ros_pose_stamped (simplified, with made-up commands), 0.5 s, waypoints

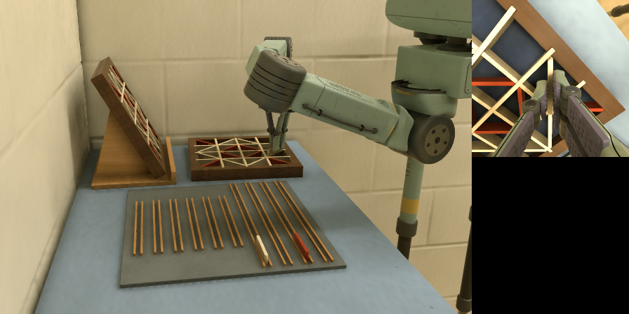R 407 -333 878, 0 1 -100, -53 85 1, 5. Base. Camera 956 851 1281, -33 -89 -32, -94 34 0
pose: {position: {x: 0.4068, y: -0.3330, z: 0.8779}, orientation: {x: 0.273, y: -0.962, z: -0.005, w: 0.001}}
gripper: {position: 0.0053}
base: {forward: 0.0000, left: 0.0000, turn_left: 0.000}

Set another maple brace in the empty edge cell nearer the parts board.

pose: {position: {x: 0.4076, y: -0.3326, z: 0.8638}, orientation: {x: 0.273, y: -0.962, z: -0.002, w: 0.001}}
gripper: {position: 0.0000}
base: {forward: -0.0003, left: 0.0001, turn_left: 0.000}
